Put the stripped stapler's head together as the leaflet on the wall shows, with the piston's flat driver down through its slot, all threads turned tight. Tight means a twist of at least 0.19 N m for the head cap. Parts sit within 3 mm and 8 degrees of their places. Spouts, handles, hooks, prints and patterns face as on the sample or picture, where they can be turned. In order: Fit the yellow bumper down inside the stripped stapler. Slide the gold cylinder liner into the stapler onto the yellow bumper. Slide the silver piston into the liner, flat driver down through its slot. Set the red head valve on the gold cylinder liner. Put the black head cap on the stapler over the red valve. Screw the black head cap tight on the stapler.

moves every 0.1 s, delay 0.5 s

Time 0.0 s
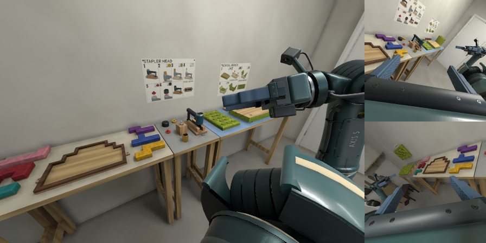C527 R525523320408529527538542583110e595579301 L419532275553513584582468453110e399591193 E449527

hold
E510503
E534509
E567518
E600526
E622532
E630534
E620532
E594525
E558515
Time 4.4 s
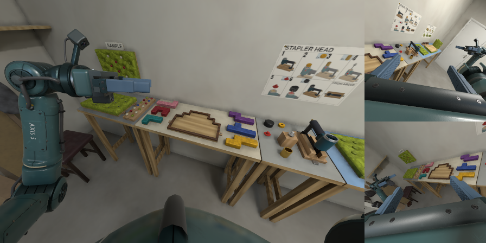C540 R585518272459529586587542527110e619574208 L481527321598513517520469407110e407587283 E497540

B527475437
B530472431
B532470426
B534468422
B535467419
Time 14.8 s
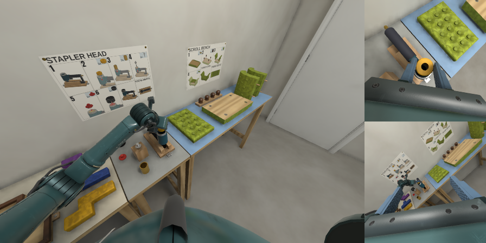C540 R585518272459529586587542527110e619574208 L475601365514578561597500478038e414589284 E497540

hold
hold
L500504500
hold
hold
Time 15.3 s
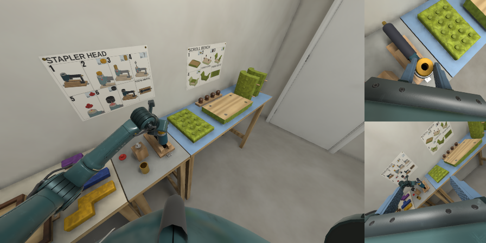C540 R585518272459529586587542527110e619574208 L475604365514578561598500478038e414590284 E497540

L500502500
L500500500499501500510
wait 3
L500498500
L500490500
L500484500499500500500
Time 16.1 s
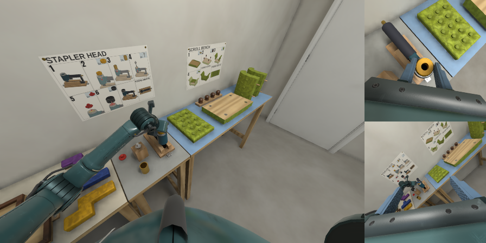C540 R585518272459529586587542527110e619574208 L475604364515578561597500477048e414590283 E497540

L500487500493499502500
L500495499486499503460
L500500499482500504460e512480521
L500500499482501504460e508475521
L499499499482500504463e507472521
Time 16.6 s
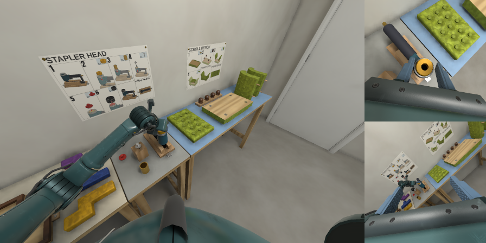C540 R585518272459529586587542527110e619574208 L475601364515578560597500477048e414588285 E497540

L499500498482500504500e509474519
L499500498482500504500
L500500498483500503500
L500500499483500503500e519478514
L500500499484500504500
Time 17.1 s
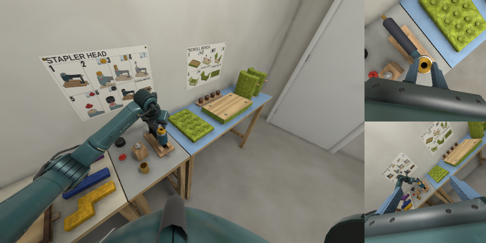C540 R585518272459529586587542527110e619574208 L475600364508593535597500477019e419577295 E497540

L500499499490500503500e512483509
L500500499496500501500
hold
hold
L500504500
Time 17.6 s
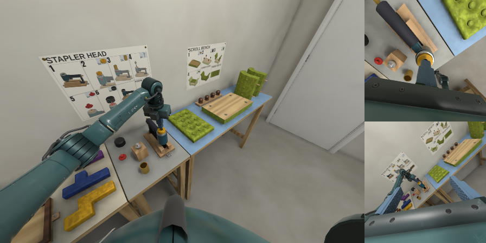C540 R585518272459529586587542527110e618574208 L474600363501600503597500477000e429566303 E497540

L500509499
L499514499
L500516499
L500517500
L500520500
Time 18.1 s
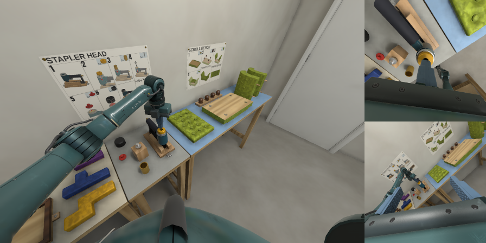C540 R585518272459529586587542527110e618574208 L474600363500600500597500477000e429564304 E497540

L500523500
L500523499
L500522499
L500522500
L500522500
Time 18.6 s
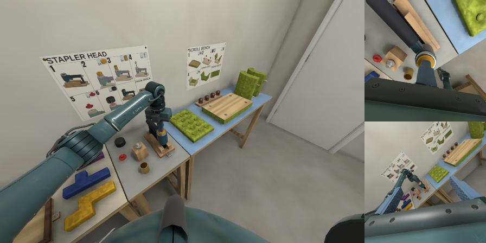C540 R585518272459529586587542527110e618574208 L474608363500600500597500477000e429567303 E497540

L500522499
L500520499
L500516499
L500512499
hold
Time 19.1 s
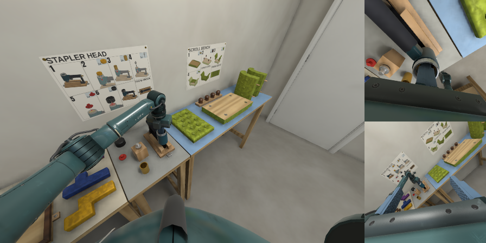C540 R585518272459529586587542527110e618574208 L474618363500600500597500477000e430571302 E497540

hold
L500489500
L500466500
L500446500503499499500
L497447495507499499540
L490471485511498498540
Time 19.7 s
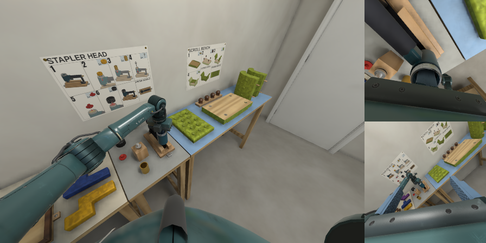C540 R585518272459529586587542527110e618574208 L474620363500600501597500477000e430572301 E497540

L484499473514498497540e452516477
L480517464516498497540
L479524460518498497540
L479527460518497497538
L479528461518497497500
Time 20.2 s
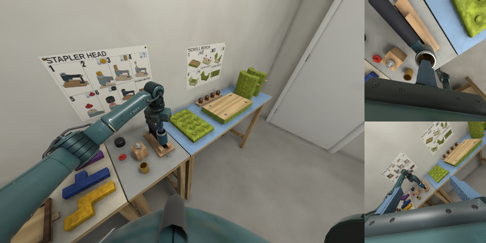C540 R585518272459529586587542527110e618574208 L473600361501600508598501478002e421567301 E497540

L480528462518498497500
L482528465517498498500
L487526473513499498500
L492523484509499498500
L496516493
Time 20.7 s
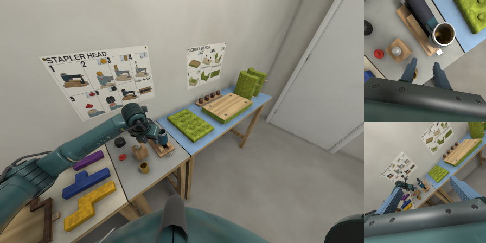C540 R585518272459529586587542527110e618574208 L462610342506592539599501484047e394579278 E497540

L498507498501500500500
hold
hold
L500507504
L499513508
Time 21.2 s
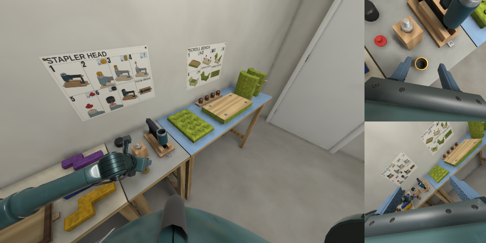C540 R585518272459529586587542527110e619574208 L455624328508579560599499487062e384583258 E497540

L499518509
L499519508e503504502
L501517505e499492511
L499512503e494480518
Le495483513
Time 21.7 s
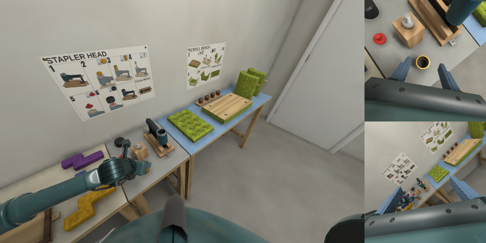C540 R585518272459529586587542527110e618574208 L455627329508580560599500487062e384583259 E497540

L498502500500499500500
hold
L500501499500500500466
hold
L500500500
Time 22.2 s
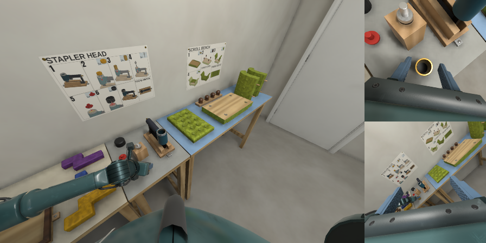C540 R585518272459529586587542527110e619574208 L455635332508579560599500486062e383579263 E497540

hold
hold
hold
hold
hold
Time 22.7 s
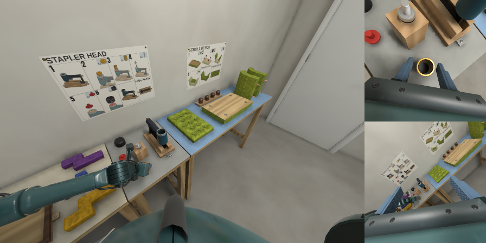C540 R585518272459529586587542527110e619574208 L454635332508579560599500487040e384579263 E497540

L501489501
L503478502500501500500
L507468508500502500500
L512464514500502500500e504489519
L516461519500503500500
L518460521500503500500
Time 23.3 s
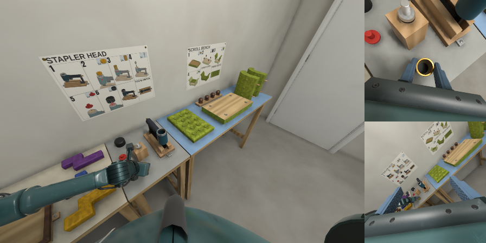C540 R585518272459529586587542527110e619574208 L455632333508579560599500487038e383579264 E497540

L518461521500503500500
L518461521
L517463520500502499500
L516466518500503499500
L512473514
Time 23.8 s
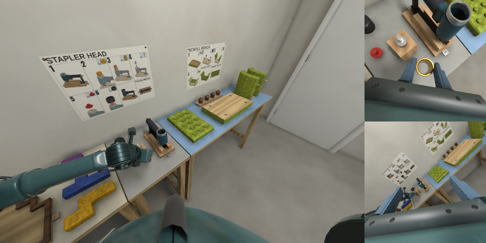C540 R585518272459529586587542527110e618574208 L461614340511579560598500482038e386573273 E497540

L508481510501501500500
L504490505
hold
hold
hold
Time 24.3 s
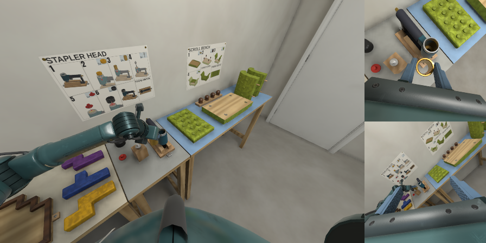C540 R585518272459529586587542527110e618574208 L469596349514580559598500478038e394568285 E497540

hold
L503501509499500500500
L506501519
L508501526498500500500
L509501527e517494515
L508501524499500501500
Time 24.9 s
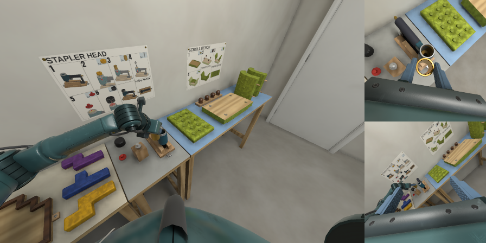C540 R585518272459529586587542527110e618574208 L470593350514579560597500478038e395567287 E497540

L505502518
L503503509
L501505503
L500507500
L499508500
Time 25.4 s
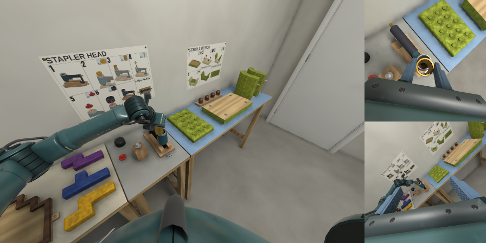C540 R585518272459529586587542527110e619574208 L474594362513581557597500478038e403565293 E497540

L499511500
L500513499
L500515499499500500500
L500516501
hold
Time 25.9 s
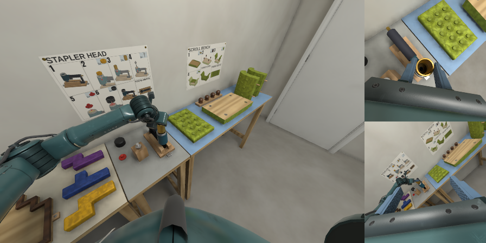C540 R585518272459529586587542527110e619574208 L475597365513581557597501478038e404566294 E497540

hold
hold
L500505500
L500501500498500500510
hold
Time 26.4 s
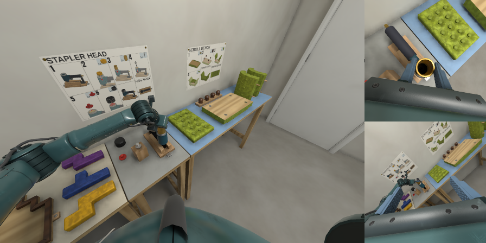C540 R585518272459529586587542527110e618574208 L475600365513580558597500478039e404568293 E497540

hold
hold
L500497499
L500485500
L500474500
L500479499
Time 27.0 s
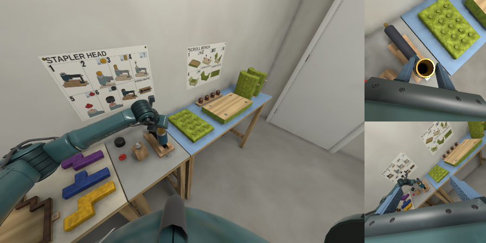C540 R585518272459529586587542527110e619574208 L475600365513581557597500478048e404568293 E497540

L500491499
hold
L500499501
L500500501500500500469
hold
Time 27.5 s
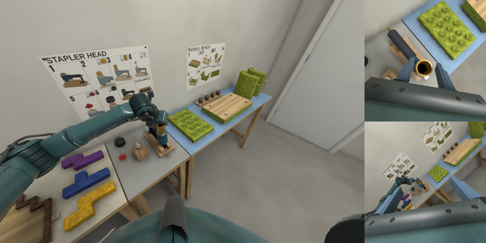C540 R585518272459529586587542527110e619574208 L475593365513581557597500478048e404565294 E497540

hold
hold
hold
hold
L500502499
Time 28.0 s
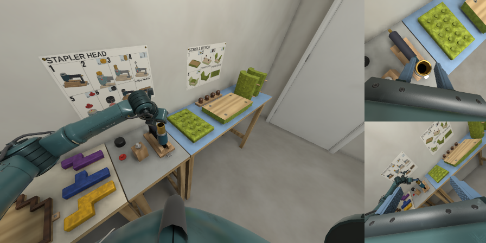C540 R585518272459529586587542527110e619574208 L475592365513581557597500478034e404565295 E497540

L500508499
L500515500
L500519500
L499525499
L499532500
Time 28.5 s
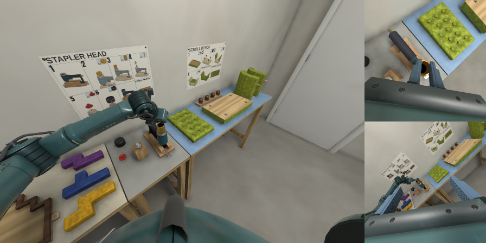C540 R585518272459529586587542527110e619574208 L475593365513581557597500478017e404565294 E497540

L499533500
L499536498
L499534500
L499529500
L499524500
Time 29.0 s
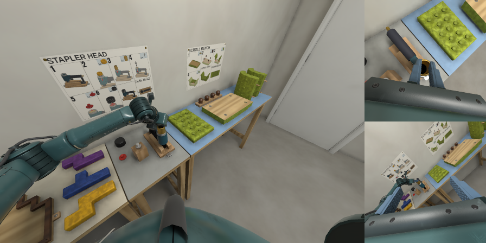C540 R585518272459529586587542527110e618574208 L475598365514580559597500477017e404568293 E497540

hold
L499521500
hold
hold
L496499498493500502500
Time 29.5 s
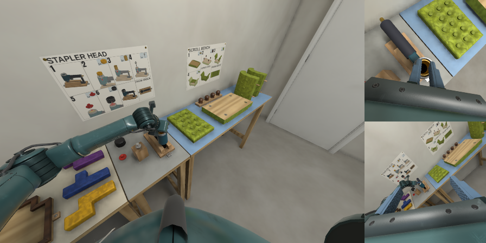C539 R585518272459529586587542527110e618574209 L475606366514579559597500477017e404572292 E497540

L492480496489500503516
L481477492486499503500
L471489487484499503500
L465501486482499503500
L464505487482499503500
L464506487482499503500
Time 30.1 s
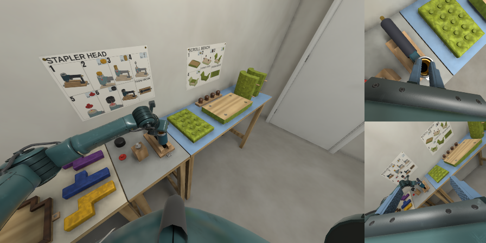C540 R585518272459529586587542527110e619574207 L473601363512585551597500478021e404569292 E497540

L466508487483499504500
L469515487483499504500
L473521488483500503500
L482523492488500502500
L491521496493500502500
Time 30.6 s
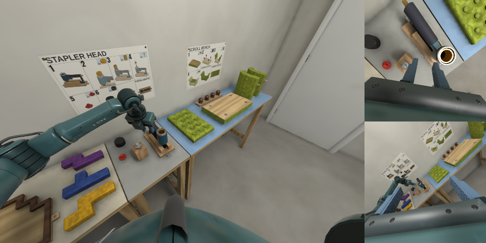C540 R585518272459529586587542527110e619574208 L456602357506597525598499480033e399563291 E497540

L497513498
L500505500
hold
hold
L498510500500499500500
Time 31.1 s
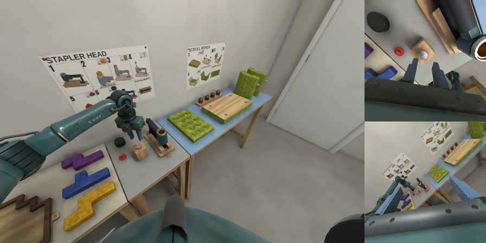C540 R585518272459529586587542527110e619574208 L444613352500600500598500480033e399564291 E497540

L497520501
L497523500
L499519500
L500511500
hold
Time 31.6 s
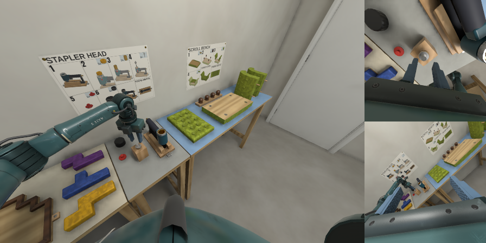C540 R585518272459529586587542527110e619574208 L444615353500600500598500481033e399565291 E497540

hold
L499500500500500500472
hold
L500500500
hold
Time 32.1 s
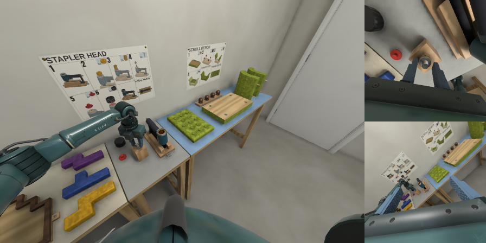C540 R585518272459529586587542527110e619574208 L443623353500600500598500481033e399568290 E497540

hold
hold
hold
hold
L500490500
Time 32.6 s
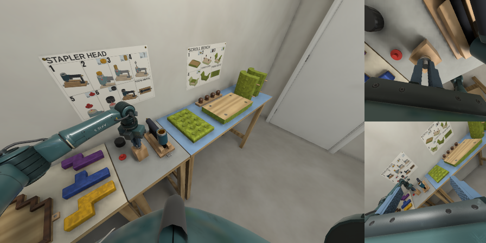C540 R585518272459529586587542527110e619574208 L443623353500600500598500481012e399568290 E497540

L500478500
L500467501
L501461500
L500458501
L500458500
L500462500
L500468500e499481505
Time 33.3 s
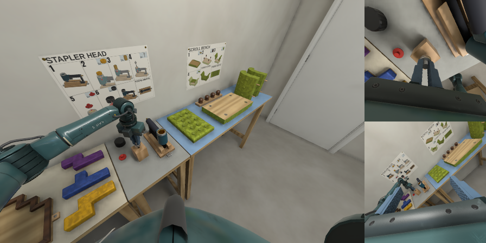C540 R585518272459529586587542527110e619574208 L443612353500600500598500481012e399564291 E497540

L501482500e499486503
L500494500
hold
hold
hold
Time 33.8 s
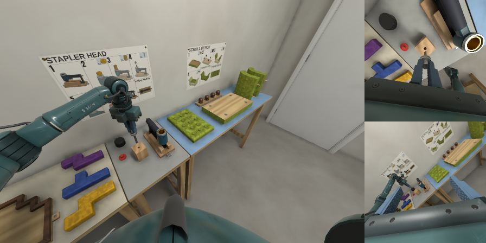C540 R585518272459529586587542527110e619574208 L443594353500600500598500481012e398555293 E497540

L509494503500501500500
L520487507500502500500e513488511
L530480510500503500500e521481517
L536477512500503500500e526477518
L539475513500504499500e531475519
L541476514501504499500e535478518
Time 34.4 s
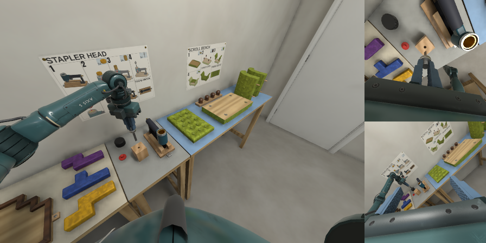C540 R585518272459529586587542527110e619574208 L445592353500600500598500481012e399554294 E497540

L541484514501504500500e537484515
L537493512500503500500e536491512
L524506508500502500500
L511514504
L503512501
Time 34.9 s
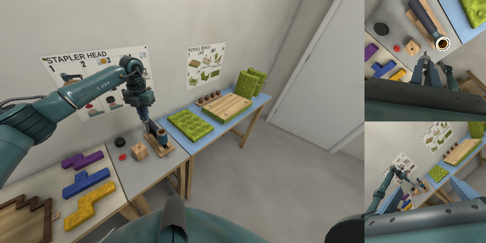C540 R585518272459529586587542527110e619574208 L463580359500600500597500474012e413542304 E497540

hold
hold
hold
L499512499
L498525499
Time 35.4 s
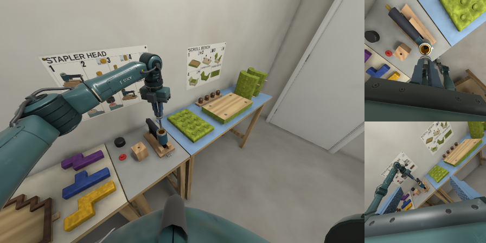C540 R585518272459529586587542527110e619574208 L474582362500600500596500471012e424541307 E497540

L498533499
L500533500
L500530500
L500526500
L500518500
L500511500
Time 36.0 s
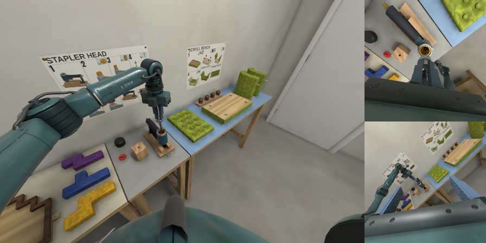C540 R585518272459529586587542527110e619574208 L474589362500600500596500471012e423546307 E497540

L500507500
L500506499
L500506500
L500506500
L500505500
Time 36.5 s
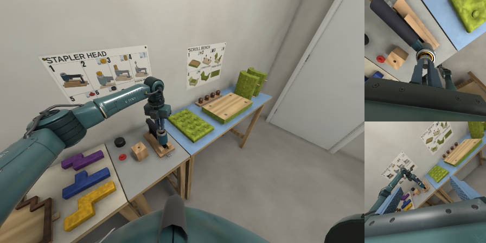C540 R585518272459529586587542527110e619574208 L474602362500600500596500471012e423551306 E497540

L499506500
L499507500
L499508500
hold
hold
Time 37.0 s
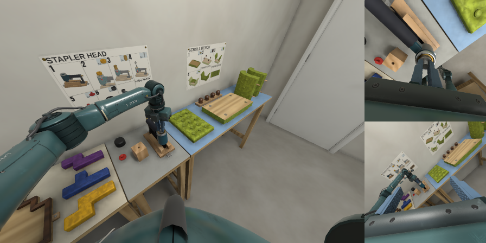C540 R585518272459529586587542527110e618574208 L474605363500600500596500471012e423553306 E497540

hold
L499502500
L500501500500500500511
L500500500
hold
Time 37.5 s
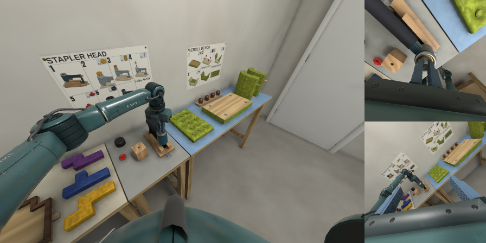C540 R585518272459529586587542527110e618574208 L474606363500600500596500471012e423553306 E497540

hold
L500498500
L500490500
L500483500
L500485500
L500493500
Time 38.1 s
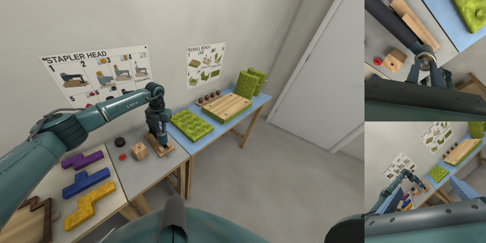C540 R585518272459529586587542527110e619574208 L474606362500600500596500471023e423553306 E497540

hold
hold
L500500500500500500477
hold
hold
